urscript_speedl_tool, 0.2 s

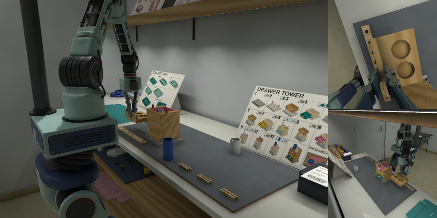R -168 343 1298, 1 100 1, 84 -1 54, 11. Base. Camera 466, 0 24 97, 100 1 0

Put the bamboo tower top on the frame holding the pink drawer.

speedl(in_tool([-0.008, 0.003, -0.240, -0.01, 0.01, 0.04]), a=5)
rq_move(255)
set_base([0.000, 0.000, 0.00])
